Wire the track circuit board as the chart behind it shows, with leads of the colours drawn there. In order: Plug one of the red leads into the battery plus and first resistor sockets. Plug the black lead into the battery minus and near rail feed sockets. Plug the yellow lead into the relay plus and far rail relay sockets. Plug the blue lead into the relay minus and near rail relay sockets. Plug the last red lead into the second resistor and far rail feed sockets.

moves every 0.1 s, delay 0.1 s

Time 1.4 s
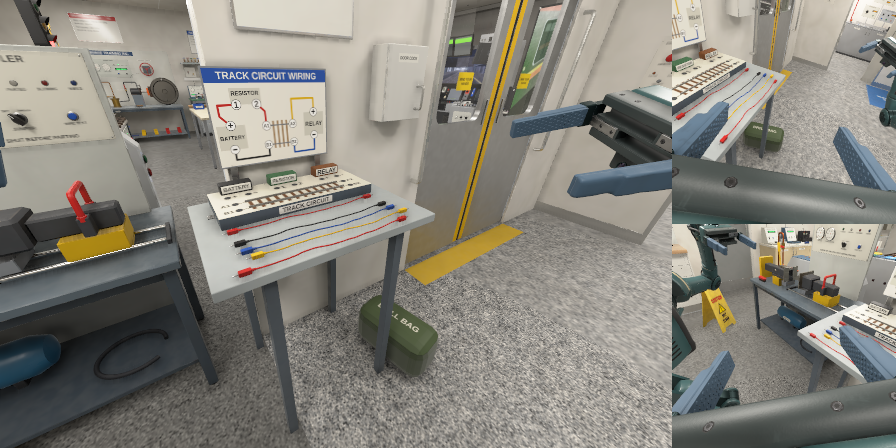C529 R553516319403522509504476597110e612574288 L443509296564527572574504432110e369557240 E490529

hold
B501499501
B504496503
B509492505
B514488507
B519484510
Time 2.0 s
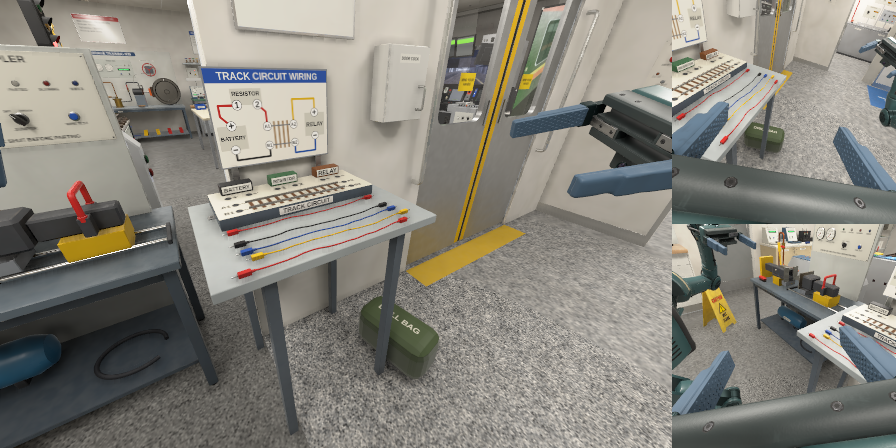C529 R553516319403522509504476597110e612574289 L443509296564527572574504432110e369557240 E490529

B523481513
B526478515
B530475517
B534472519
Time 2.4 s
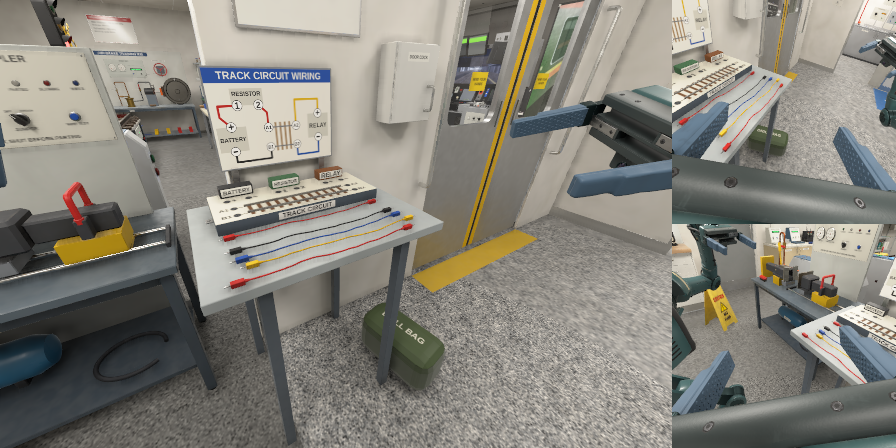C529 R553516319403522509504476597110e612574288 L443509296564527572574504432110e369557240 E490529

B536469521
B538467522
B541466523
B543465524
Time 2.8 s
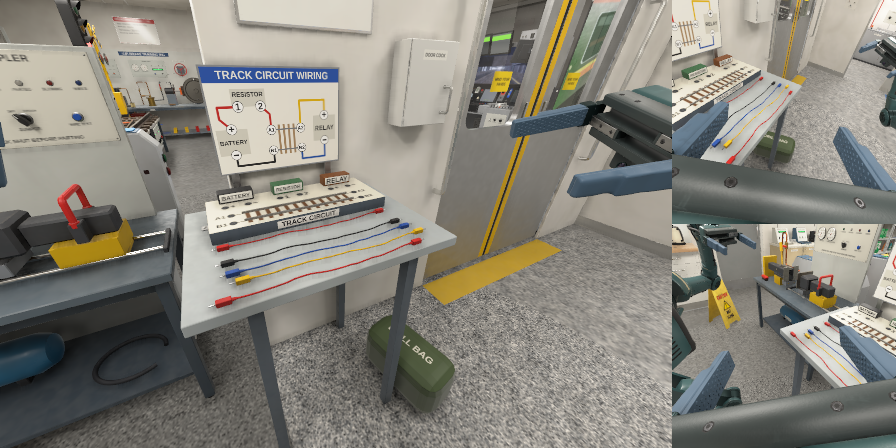C529 R553516319403522509504476597110e612574292 L443509296564527572574504432110e370557242 E490529

B544464525
B545462526
B545462525
B544463525
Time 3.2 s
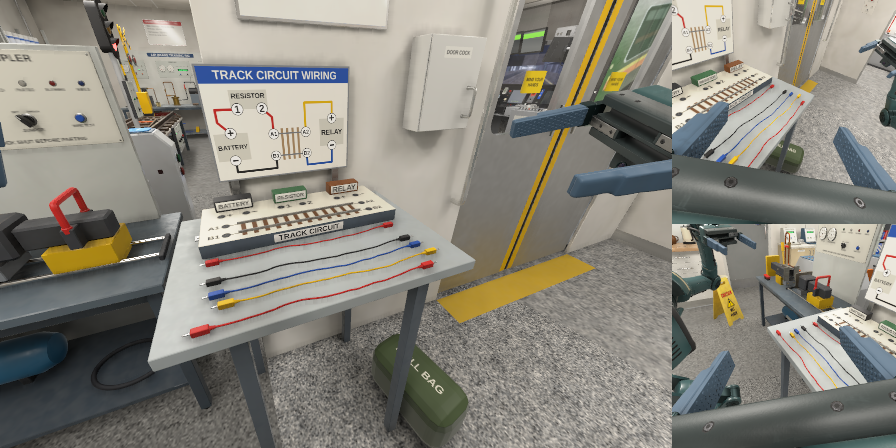C529 R553516319403522509504476597110e612574289 L443509296564527572574504432110e369557240 E490529

B543464525
B543464525
B542465523
B539468522
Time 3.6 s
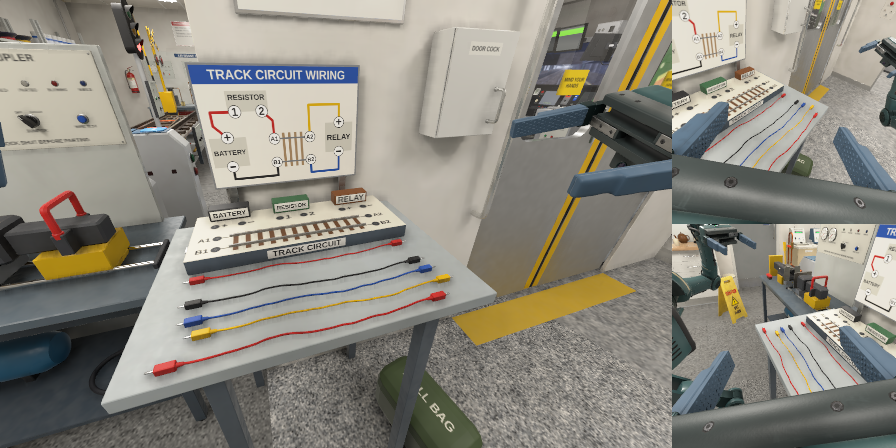C529 R553516319403522509504476597110e612574289 L443509296564527572574504432110e369557240 E490529

B536470521
B533472519
B530474517
B527477515
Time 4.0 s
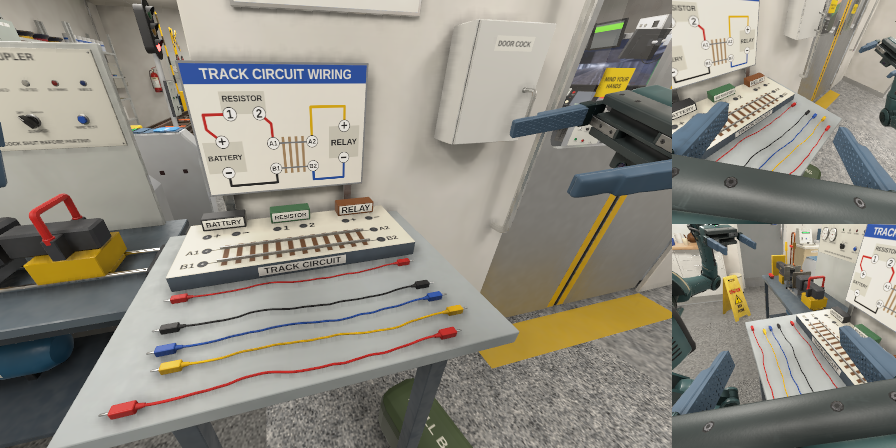C529 R553516319403522509504476597110e612574291 L443509296564527572574504432110e370557241 E490529

B522481513
B518485510
B514489508
B509492505
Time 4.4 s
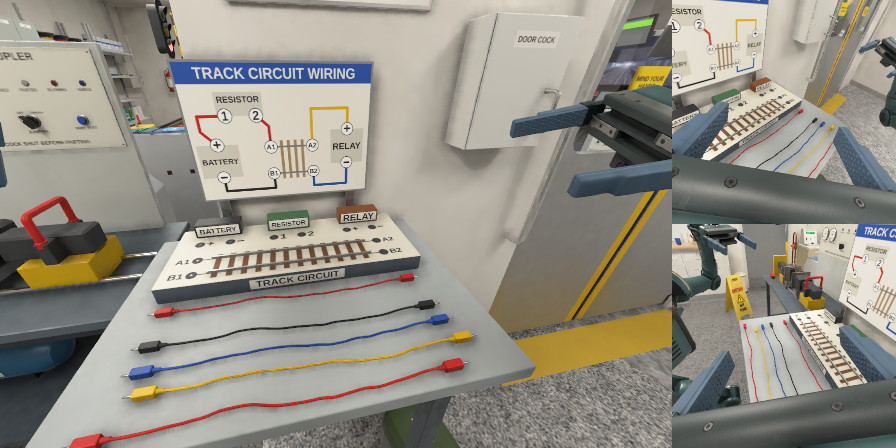C530 R553516319403522509504476597110e612574289 L443509296564527572574504432110e369557240 E490529

B504496503
hold
hold
hold
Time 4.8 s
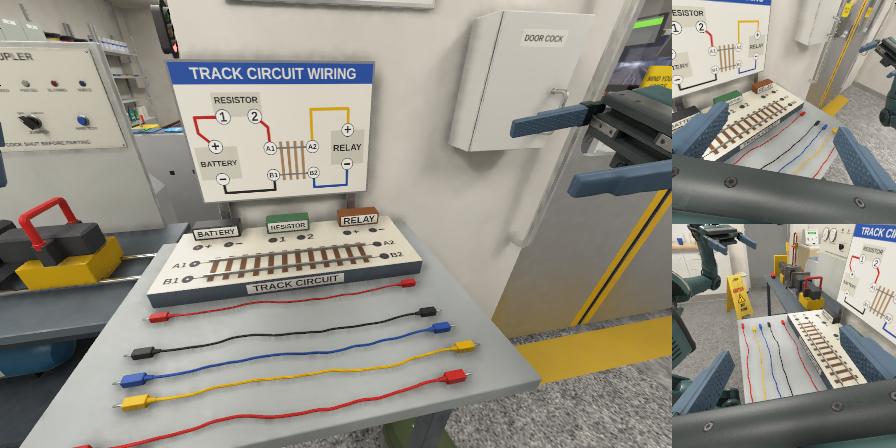C529 R553516319403522509504476597110e612574288 L443509296564527572574504432110e369557240 E490529

hold
R500499500 L500499500
R500495500e500496500 L500496500e500496500
R500489500e500489500 L500489500e500489500
R500482500e500482500 L500482500e500482500
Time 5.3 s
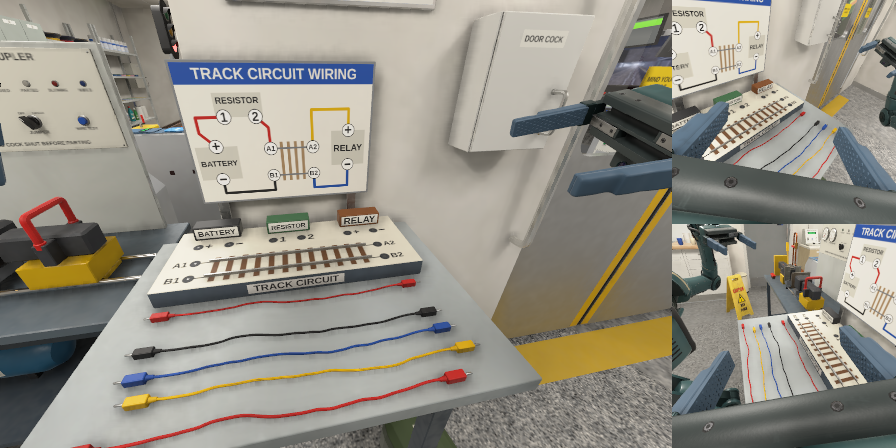C530 R553515319403522509504476597110e612573289 L443509296564527572574504432110e369556240 E490529

R500476500e501476501 L500476500e500476501
R500474500e501475501 L500474500e500474501
R500476500e501476500 L500476500e500476501
R500478500e500478500 L500477500e500477500
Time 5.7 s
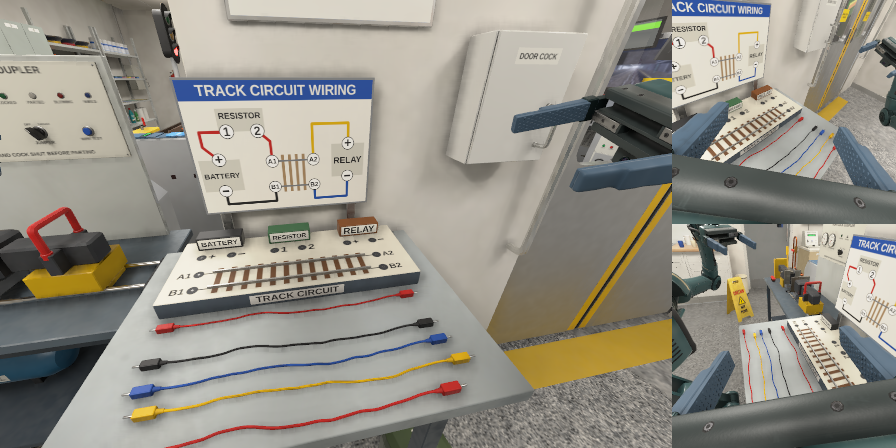C529 R553514319403522509504476597110e612573289 L443508296564527572574504432110e369555241 E490529

R500479500e500480500 L500479500e500479500
R500480500e500481500 L500480500e500480500
R500481500e500481500 L500481500e500481500
R500481500e500481500 L500480500e500480500
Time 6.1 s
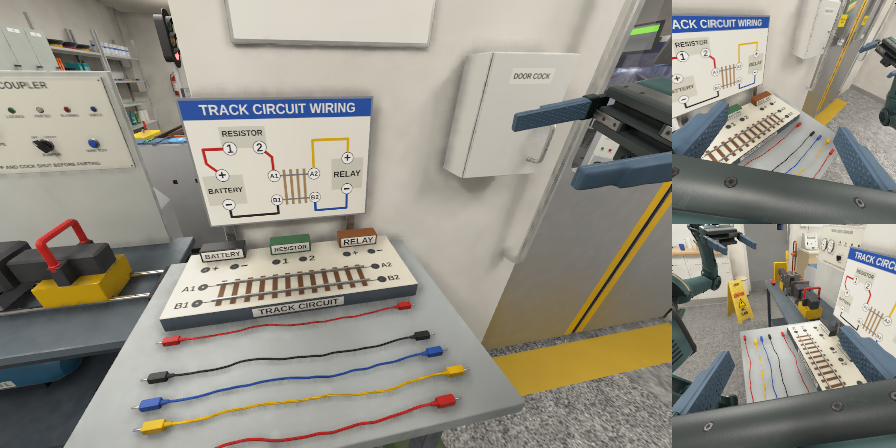C529 R553514319403522509504476597110e612572289 L443507296564527572574504432110e369554241 E490529

R500481500e500481500 L500481500e500481500
R500482500e500482500 L500482500e500482499
R500486500e499485499 L500486500e500486498
R500493500e498492498 L500493500e501493498
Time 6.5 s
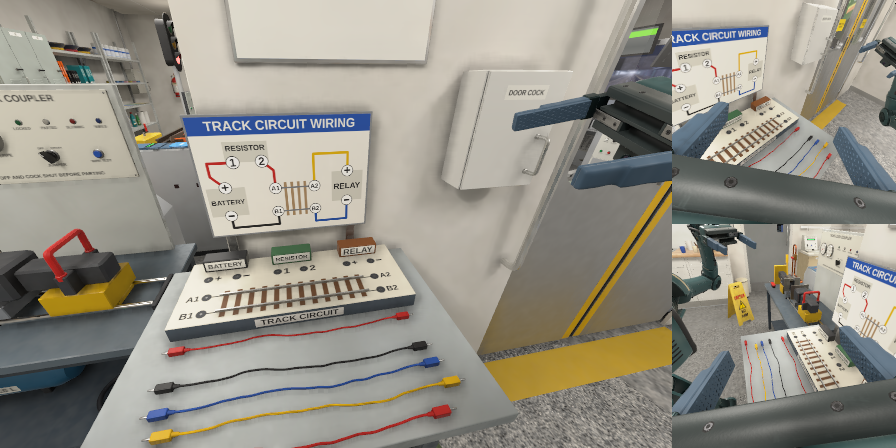C529 R553514319403522509504476597110e612572289 L443507296564527572574504432110e369554240 E490529

hold
hold
hold
hold
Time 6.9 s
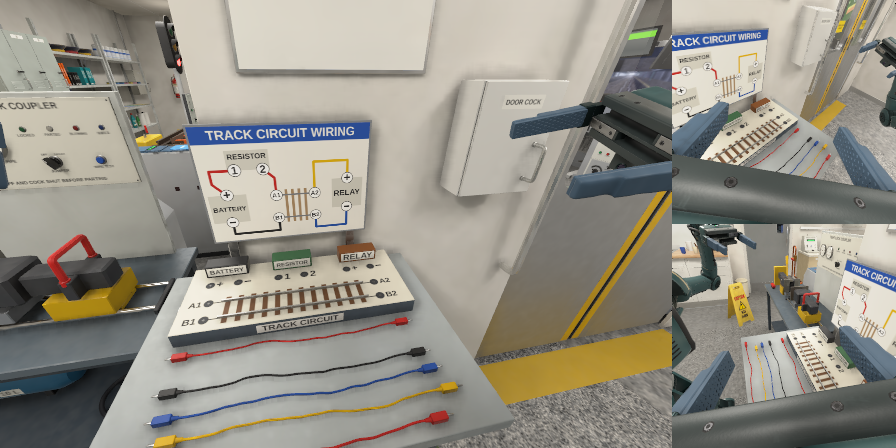C529 R553516319403522509504476597110e612575288 L443509296564527572574504432110e369557240 E490529

hold
E510507
E528521
E543532
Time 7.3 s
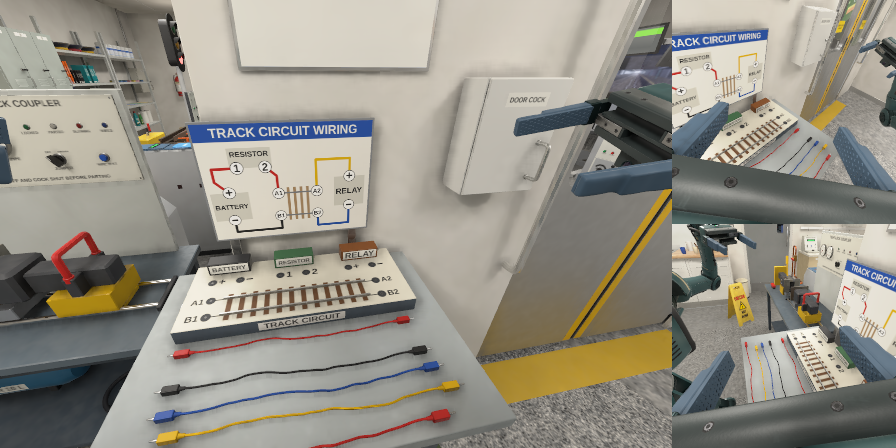C530 R555515318403522511506476597110e613574286 L444509297566527570572504431110e369557243 E491530

E541530
hold
hold
hold
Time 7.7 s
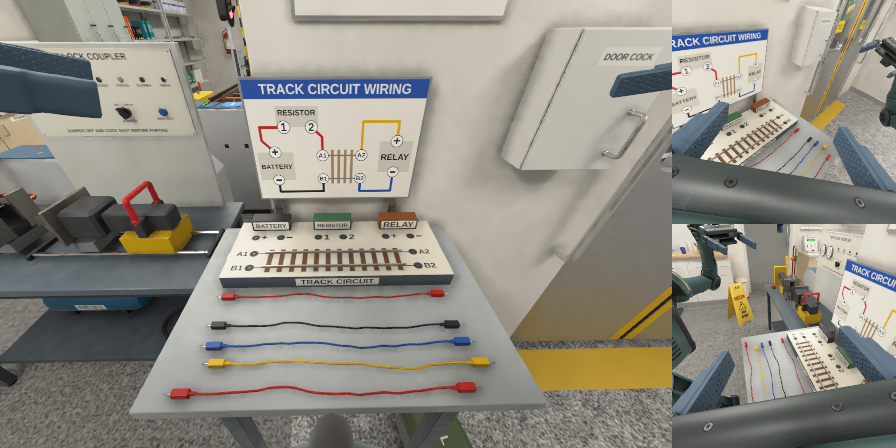C537 R568513310406522526521476595110e620572269 L456506306576527559561504421110e373554264 E500537

hold
hold
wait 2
R498505503499500497460 L500506503499501503460
R496512507499500493460 L500514507498502507460
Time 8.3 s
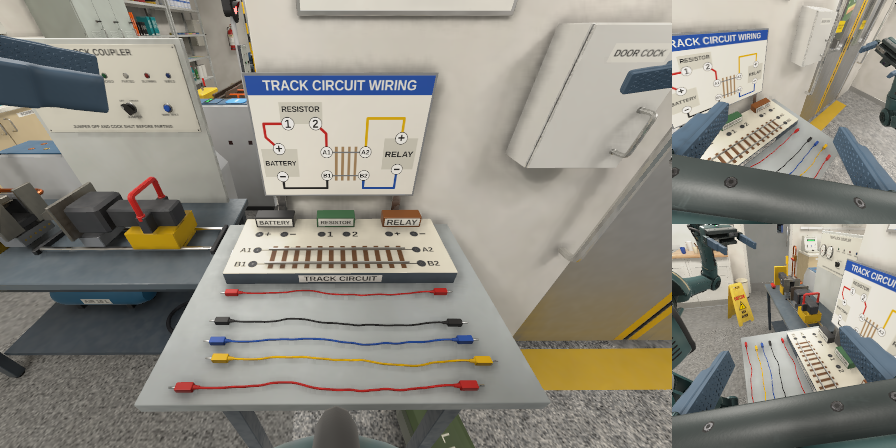C537 R568513309406522527521476595110e621572269 L456507306576527559560504420110e373554265 E500537

R493521512498501488460 L500523513496503512460
R491528516497501484460 L500531517494503515460
R491532518496501482460 L500535519494503517460
R491532518496501481460 L499535519494504518460
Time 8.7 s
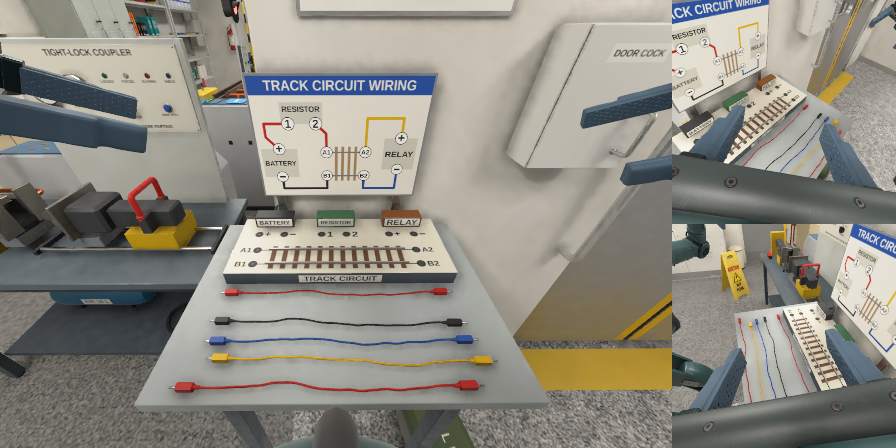C537 R564525316414544526517476596074e622567269 L456520313571548552554511417070e374553268 E500537

R491531517496501482460e505483502 L499535518494504518460
R492532517496501482461e504483503 L498535518494504518461
R493532517496501482500e499488509 L498535517494504517500
R493532517496501481500e497488512 L497535517493503518500
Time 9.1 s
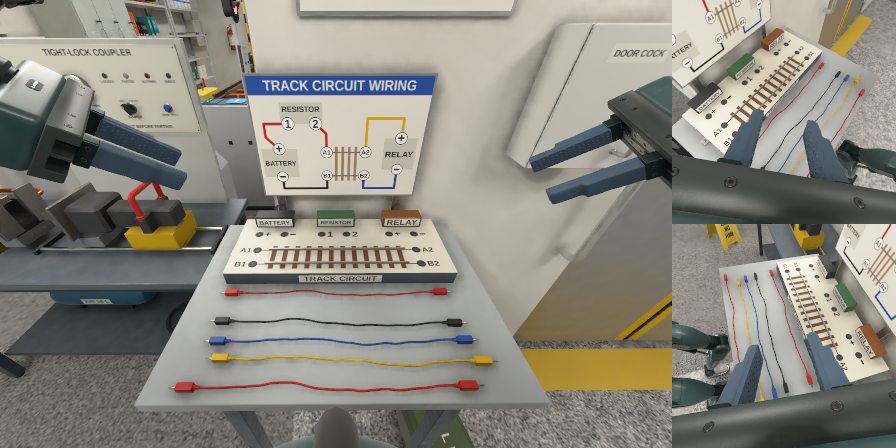C537 R561537323428565524512477597043e624562270 L455533320560567544546516413038e377552274 E500537

R493531517497501482500e496487513 L497534517494503518500
R494531516497501482500e497487511 L497535517494504518500
R494532516496501482500e495487513 L497535517494504517500
R494532516496501482500e493486515 L496534516494504517500e508492512
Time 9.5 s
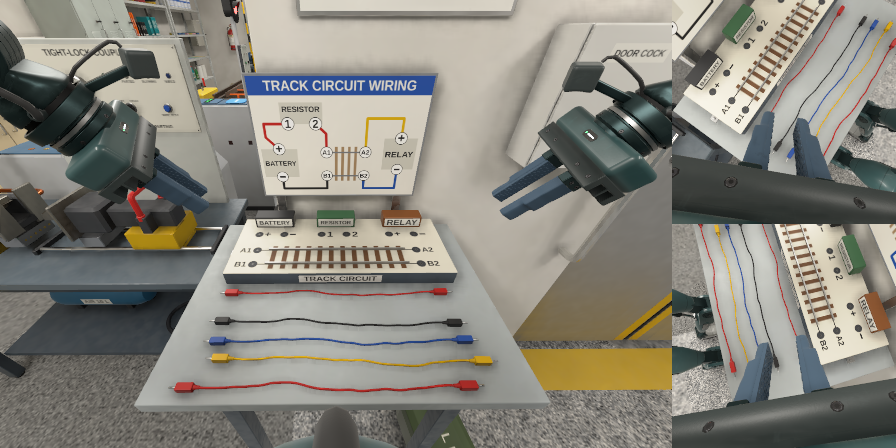C537 R558553331452585520507480598026e621556277 L454550329540586532536518408022e384553283 E500537

R494532515496500482500e491489517 L495534516494504518500e506485510
R495532514496501482500e489489518 L495534515494504518500e507484510
R496531514497501482500e489487517 L495534515494504517500e509488511
R496531514497501482500e488486517 L494534514494503518500e513490514
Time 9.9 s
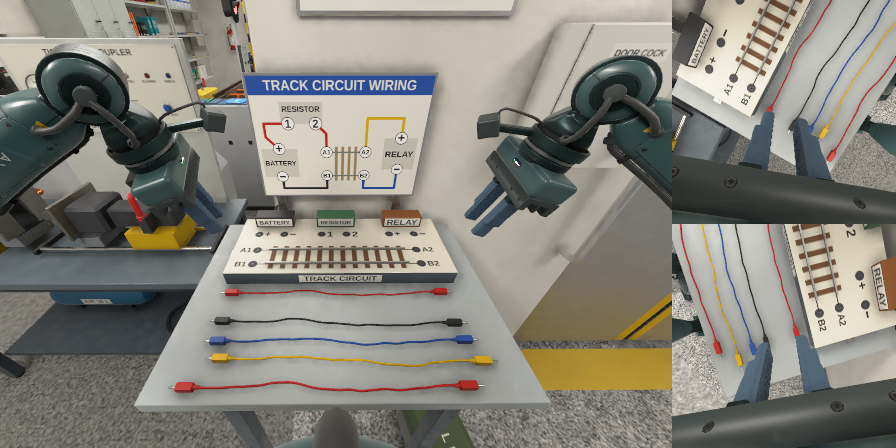C537 R556565336474595516503484599026e618552282 L452563335520595523526518405022e386548286 E500537

R497532513496501481500e485486519 L494534514494503518500e513489514
R497532512496500482500e483486519 L495533514494504517500e513487514
R498532512497500482500e482486519 L494533513494504517500e517487514
R499532512497501482500e478490520 L493533512495504518500e519492517
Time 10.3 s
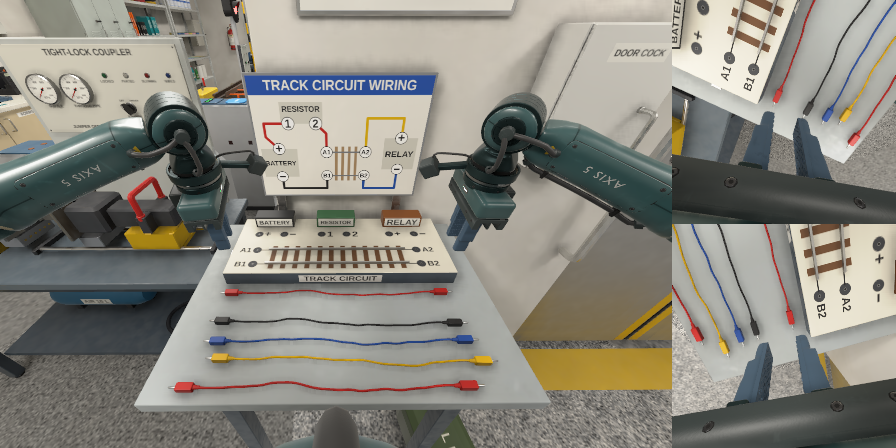C537 R555579342501599511500489599026e612546290 L450578341495599513517514402022e391543292 E500537

R500533510496501482500e477492520 L493534511495504518500e520493516
R500533509496501482500e474491520 L492534510494504518500e523495516
R502532508497501482500e474493519 L492533509494504517500e524496516
R503532506497500482500 L492533507494504517500e525500515
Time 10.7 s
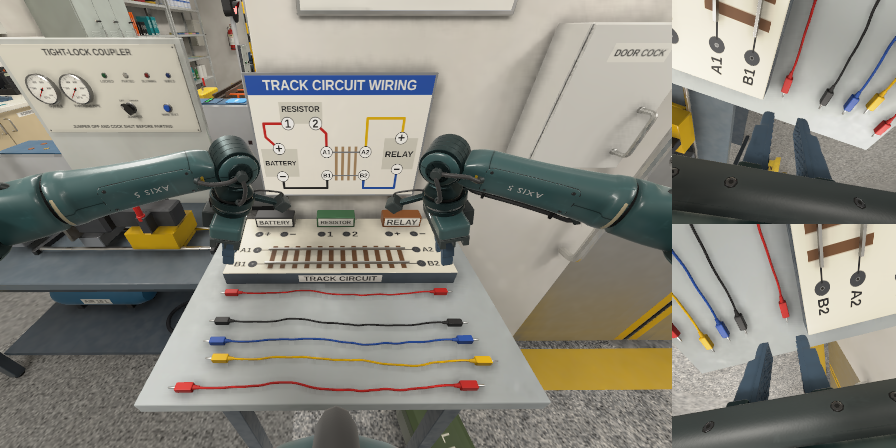C537 R555593347529596505500495600026e602542299 L446593346469595505508508401022e400540299 E500537

R504530504497500483500e473498515 L492531505495504516500e523506513
R505527502497501485500e475500513 L493527503495504514500e522505511
R504518502498501490500e482502508 L494519502497502510500e517502509
R503512500499500494500e489501505 L497511501498501506500e510499505
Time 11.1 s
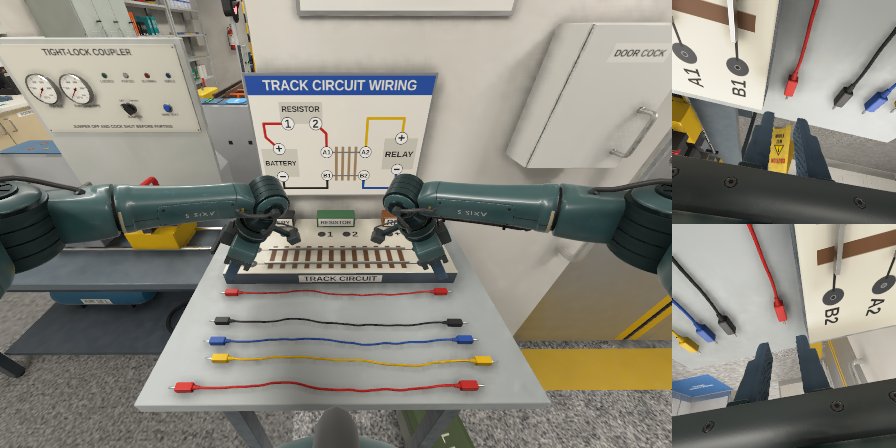C537 R557606348551586500500499600026e590541305 L443605348449586500501501400022e411541305 E500537

L499506500499501503500e506499502
R500502499500500499500 Le501499500
L500499500
R500500500
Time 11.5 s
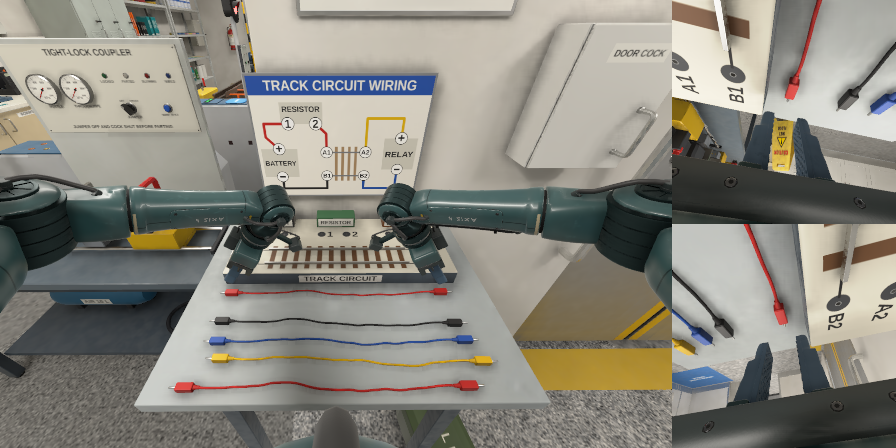C537 R558608348555584500500500600026e587541307 L443608348445584500500500400022e414541307 E500537

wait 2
R502505500 L499505499
R505510500 L499511498
R507516500499499500500 L498516498
R508519501 L498518498
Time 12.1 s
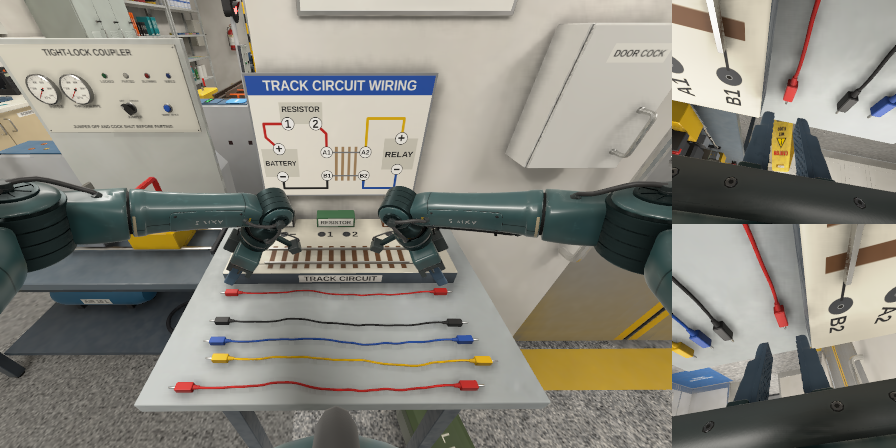C537 R559610348554584500500500600026e588542307 L442610348446584500500500400022e414542307 E500537

R507520501 L497519498500499500500
R505519500 L498518499
R503517499 L498516499
R502514499 L498513499
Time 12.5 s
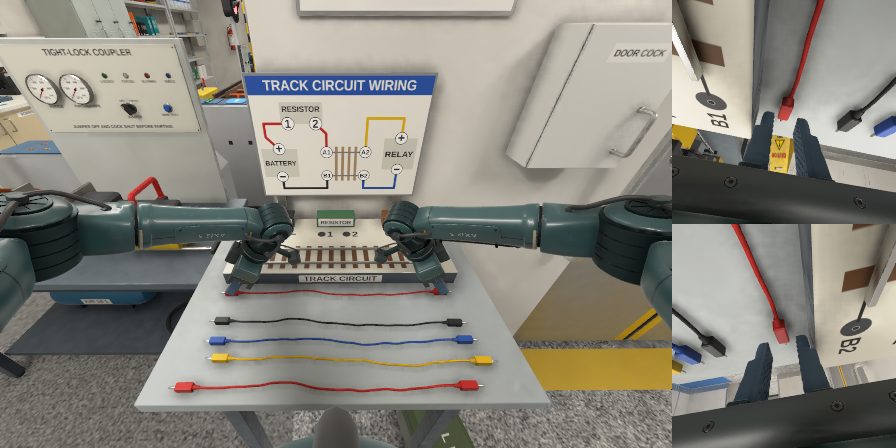C537 R562618349554584500499501600026e588546306 L441618347446584499501500400022e414546306 E500537

R501510500 L499509499
R501506501 L500505500
hold
hold
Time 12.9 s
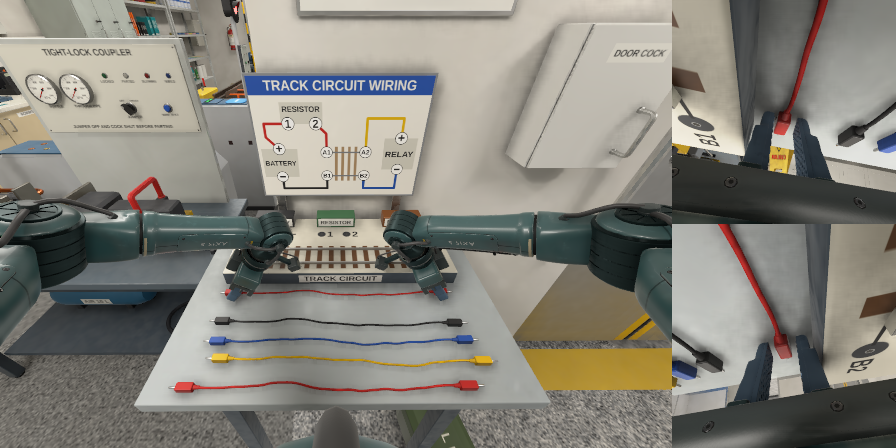C537 R562622349554584500499501600026e588549306 L441622347446584499501500400022e415548307 E500537

R501502500500500500474 L500500501500500500478
hold
hold
L500500500
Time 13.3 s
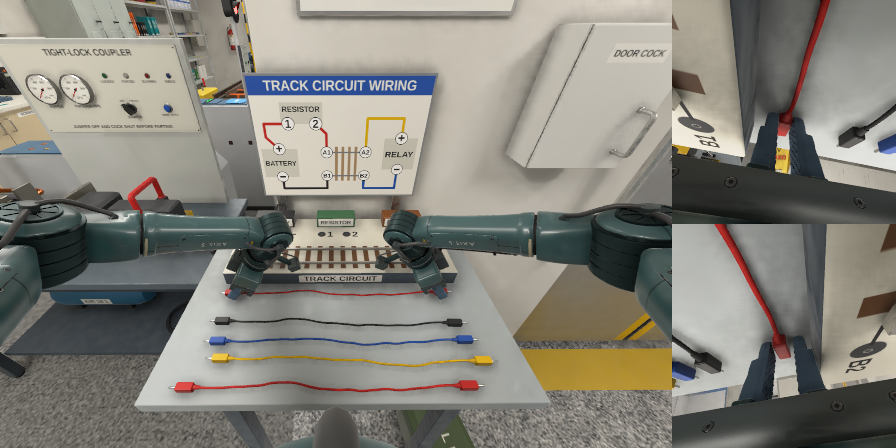C537 R562622349554584501499500600016e588549306 L441622347446584499501500400013e415548306 E500537

hold
hold
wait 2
R499497499500501502500 L501496500501500499500
R497490499501502504500 L502491500502499497500
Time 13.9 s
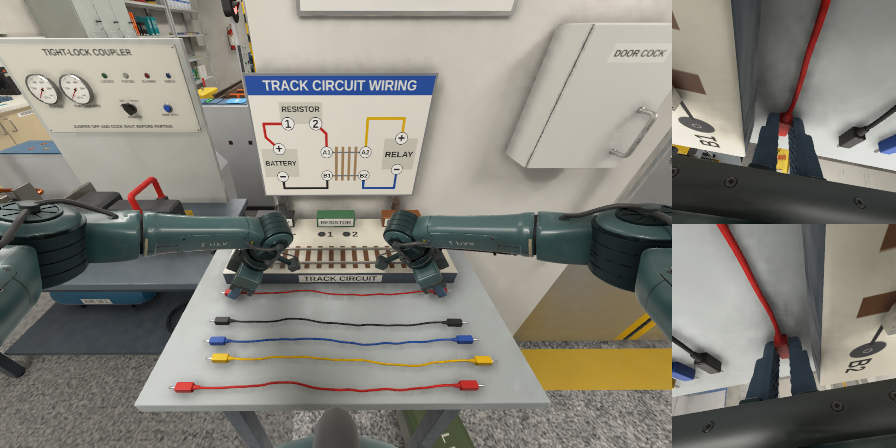C537 R562622349554584500500500600012e588548306 L441621347446584500501501400012e414548306 E500537

R492479503504504508500 L503485502504496492500
R486473506506506513500 L504481503506494486500
R482472509507507516500 L505479505507493484500
R479473510507508517500 L505478508507493483500
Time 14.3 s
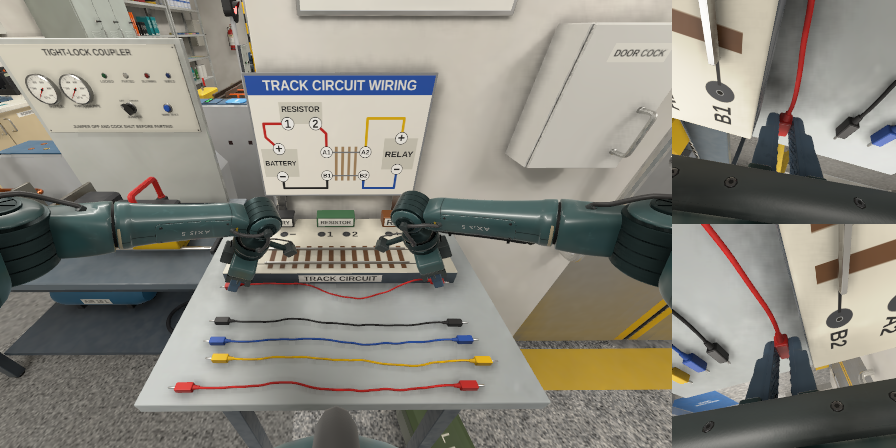C537 R557612351538592504508493599012e593544304 L443614348461592504510508401012e406544303 E500537

R477476512507508516500 L505479509507492483500
R475478514508507516500 L503479511508492484500
R472479516508507517500 L503479513508493484500
R471481516508508517500 L502480514508493484500
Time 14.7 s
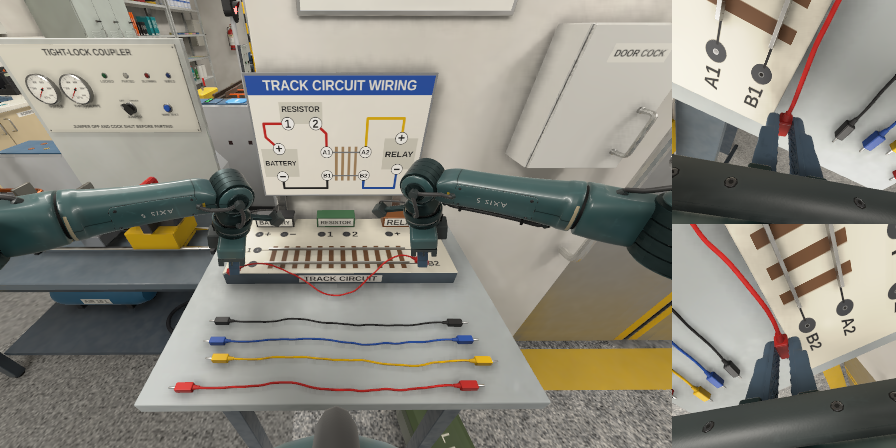C537 R546602357515598511522486596012e595542303 L444604353484598511524515404012e398541297 E500537

R470483517508508516500 L502481515508492484500
R470485517508507516500 L501482517508492483500
R470487518507507517500 L500483519508493483500
R469489519507508517500 L499484520507493484500
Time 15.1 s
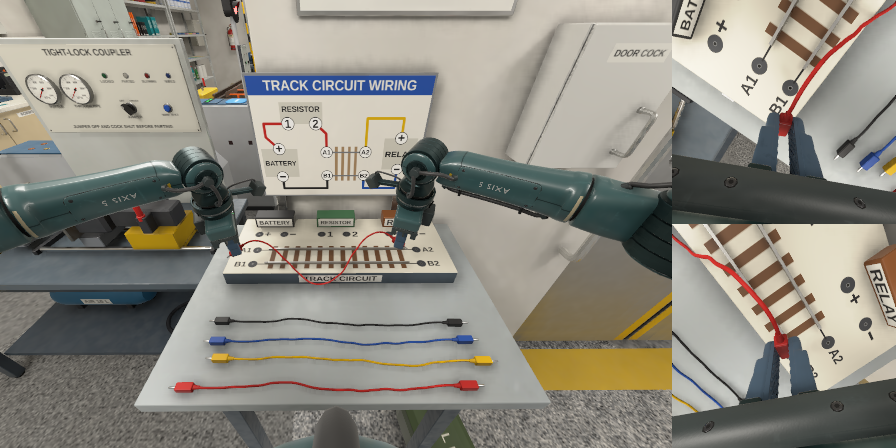C537 R534596363496598521535482592012e594542303 L445597359504598521537518409012e393541293 E500537

R468491519508508516500 L499486521508493484500
R468492519508508516500 L498488522508493484500
R468494519508507516500 L498491524508493484500
R468497520508507516500 L498494525508493484500
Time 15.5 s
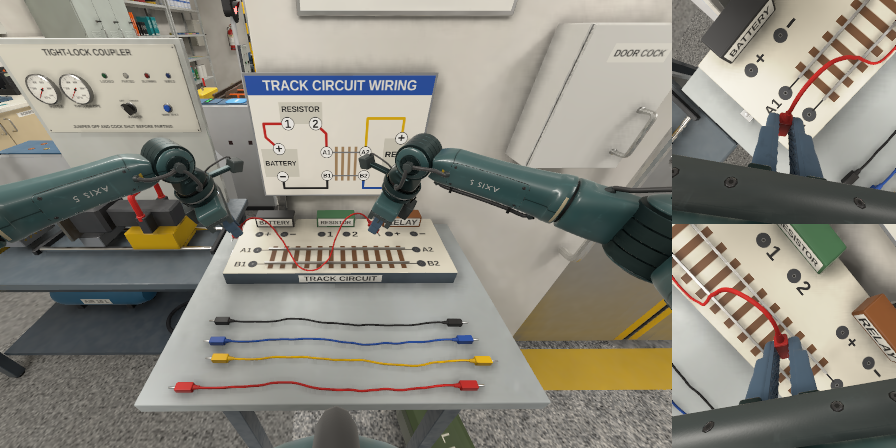C537 R518591372473590534552484584012e591546305 L444590370526590535553517417012e388544289 E500537

R468499520508508517500 L498499525508492484500
R468501520508508517500 L499503525508492484500
R470504520508508516500 L501508523508493484500
R471508520508508516500 L503511522508493483500e500514498
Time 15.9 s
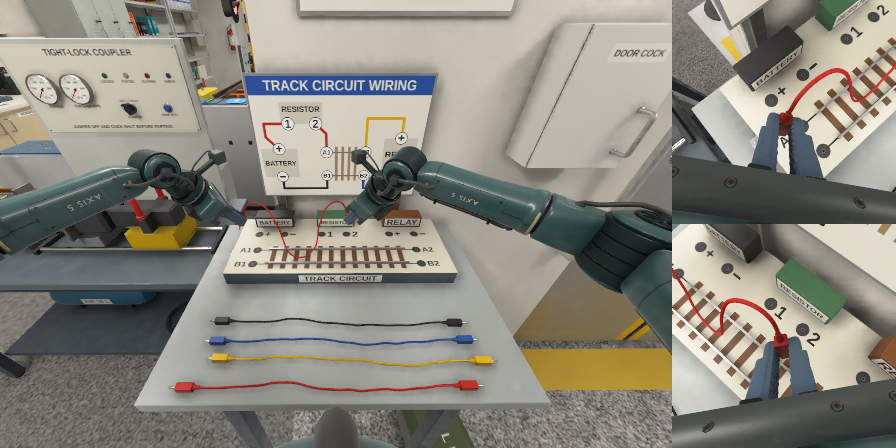C537 R506591380459578546563488577012e587551306 L443590380540579547564513424012e387548288 E500537

R472512519508507517500 L504514520508493483500
R475515519508507516500 L506515517508493484500
R480517517508507514500 L507515514507493486500
R484517514506506512500 L507514511506494488500
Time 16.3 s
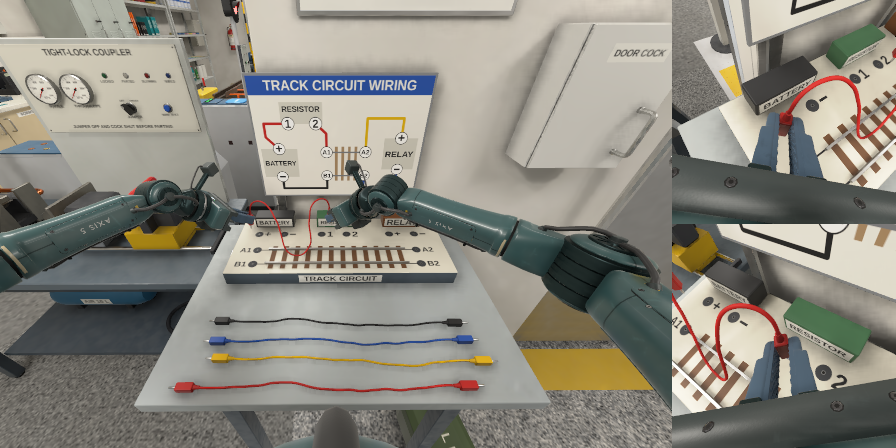C537 R493597389447559561574497568012e580563306 L446597389552559561575503434012e388558286 E500537

R491514510503504507500 L505511507504497493500
R495510506e493504500 L503507504
L502503502
hold
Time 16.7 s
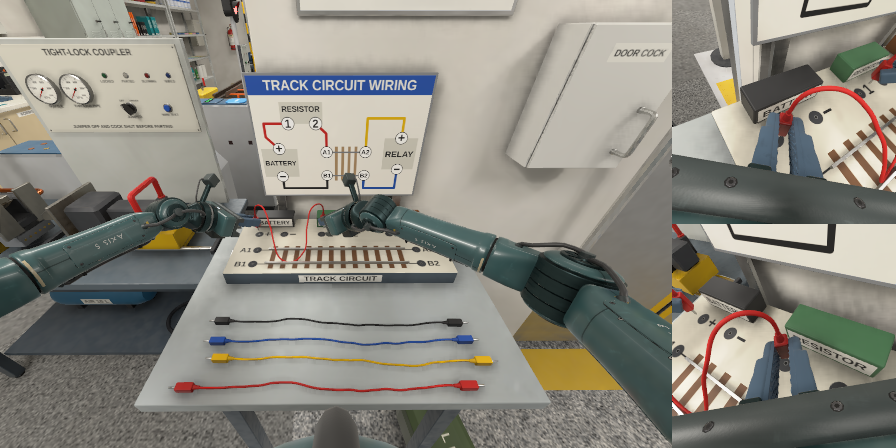C537 R491602392445554564576500565012e576566306 L447600391554554565577500436012e389561286 E500537

hold
R500500500
R499501500
R497506499 L499503501
R495510498 L499507502
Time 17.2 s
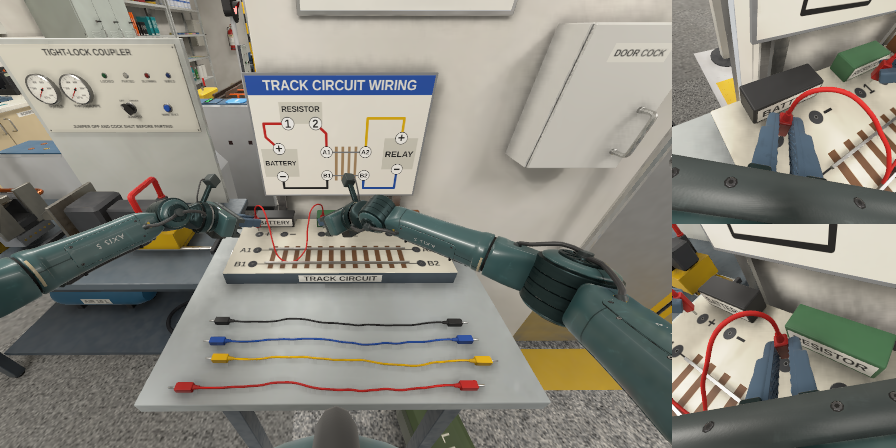C537 R490603392445554564576500565012e575567306 L447601391554554565577501436012e389562287 E500537

R496509498 L499508501
R498506499 L500506500
R500505500 L500504500
R500504500 L500504500
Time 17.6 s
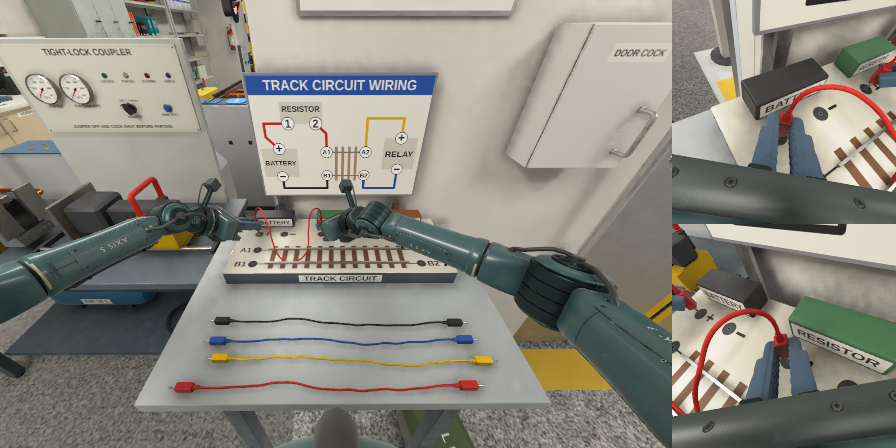C537 R489605391445554564576500565012e574568306 L447604391554554565577500436012e390563287 E500537

R500505500 L500505500
R500506500 L500506500
R500507500 L500508500
R500508500500500500500 L500510500
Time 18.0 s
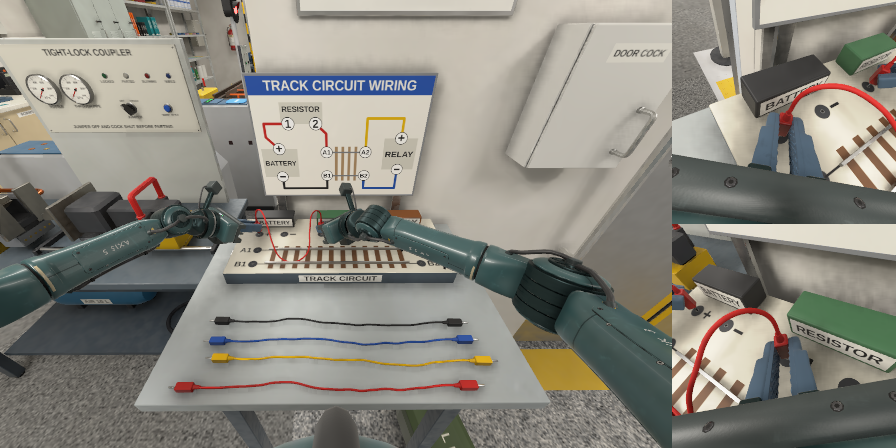C537 R489607392445554564576500565012e574569305 L447605392554553565577501436012e391564287 E500537

R500508500
hold
R500505500
hold
R500506500 L500506500
R500509500 L500510500498500501500
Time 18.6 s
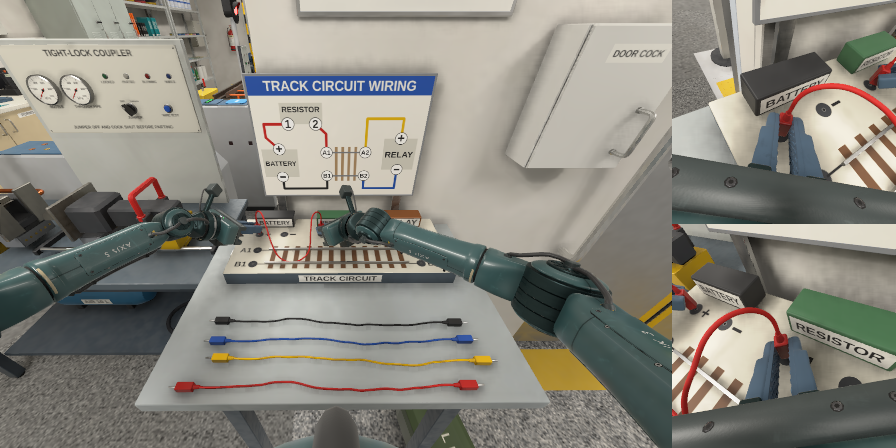C537 R489608392445553564576500565012e574570305 L447606392554553566577501436012e391565287 E500537

R500513500498500499500 L501514500497500502500
R500516501497500498500 L501517500
R499519501496500497500 L501520500497501502500
R499520500496500497500 L501521501496501502500
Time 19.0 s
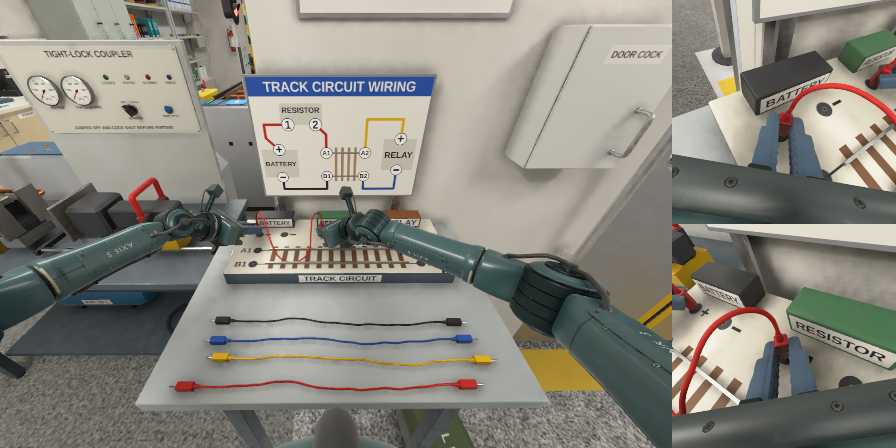C537 R489609393445553564576500565012e572571306 L446607393553553566577501436012e391566288 E500537

R500519500 L501520501
R500517500 L500519500496500502500
hold
hold
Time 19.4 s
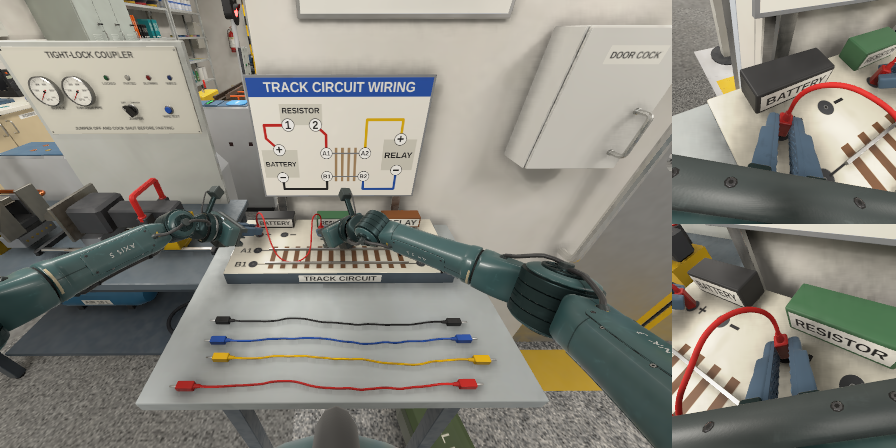C537 R489610393445553564576500565012e572571306 L446608393553554565577501436012e392566289 E500537

R500513500497500498500 L500513500497500502500
R500508500498500499500 L500508500498501501500
R500503500 L500503500
R500499500499500500500 L500499500499500500500
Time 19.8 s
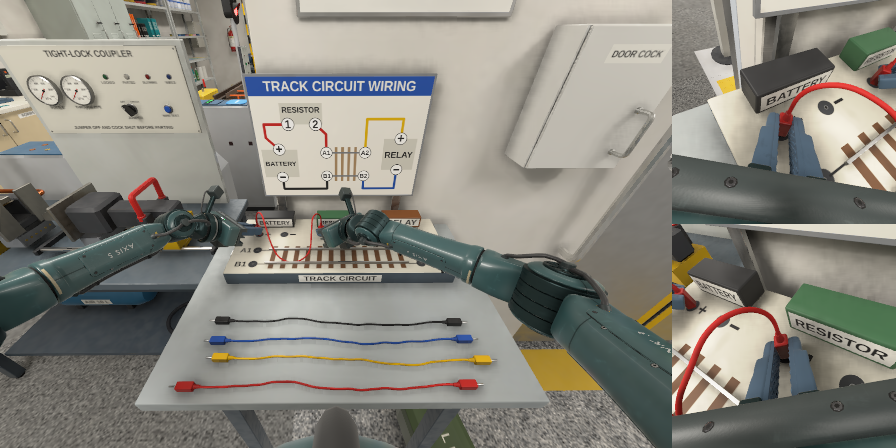C537 R489610392445553564576500565012e573571305 L447608392554554565577501436012e391565288 E500537

R500499500500500500500 L500497500
hold
L500497500501500500500
hold
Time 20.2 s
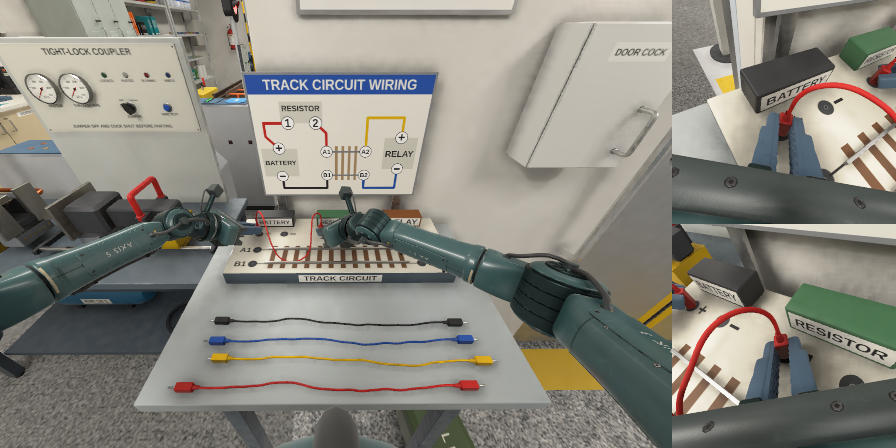C537 R489610391445554564576500565012e574570305 L447608391553554565577500436012e391565287 E500537

hold
R500498500500500500514 L500497499500500500514
hold
R500499500 L500500499
hold
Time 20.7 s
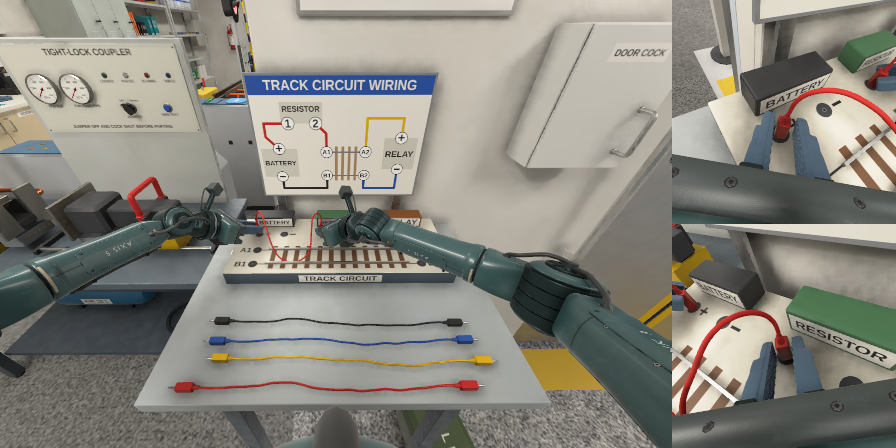C537 R489609392445554564576500565022e573570305 L447606392553554565577501436025e391564287 E500537

hold
hold
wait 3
R500501500 L499501500
hold
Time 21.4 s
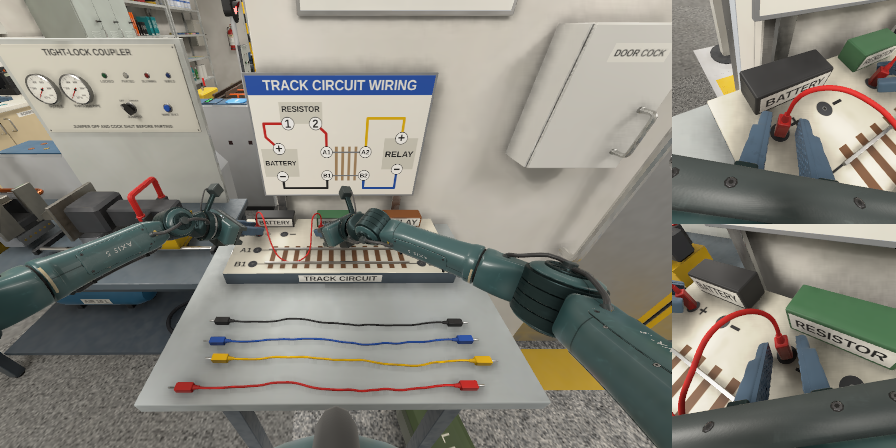C537 R489610391445554564576500565026e573570305 L447607392553554565577500436026e391565287 E500537

hold
hold
R503495496 L498497497
R506489492 L496493494
